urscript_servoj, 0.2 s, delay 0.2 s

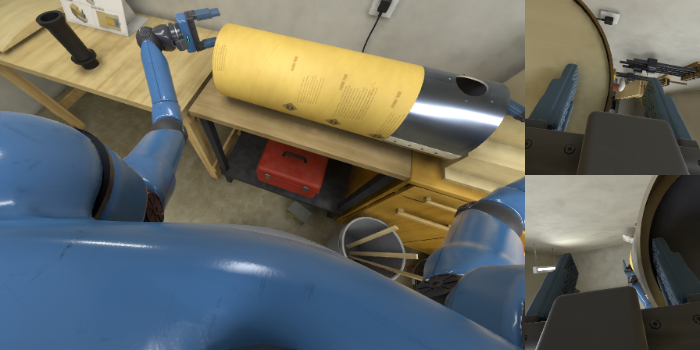R joints 46 54 60 92 -95 24, 657 -492 1064, 65 76 0, 0 0 -100, 80. L joints 32 50 63 88 -85 23, 732 356 1037, 60 -80 0, 0 0 100, 70. Torso joints 487. Base. Camera 89 17 1391, 40 12 -91, 28 -96 0
servoj([0.8021, 0.9473, 1.0404, 1.6139, -1.6584, 0.4202]) # right
rq_move(38) # right
servoj([0.5521, 0.8720, 1.1029, 1.5380, -1.4836, 0.4051]) # left
rq_move(66) # left
set_torso([0.487])
set_base([0.000, 0.000, 0.0000])

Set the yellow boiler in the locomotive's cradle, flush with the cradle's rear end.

servoj([0.7838, 0.9309, 1.0830, 1.6057, -1.6449, 0.4473]) # right
rq_move(223) # right
servoj([0.5436, 0.8553, 1.1474, 1.5292, -1.4818, 0.4336]) # left
rq_move(251) # left
set_base([0.000, 0.000, -0.0001])
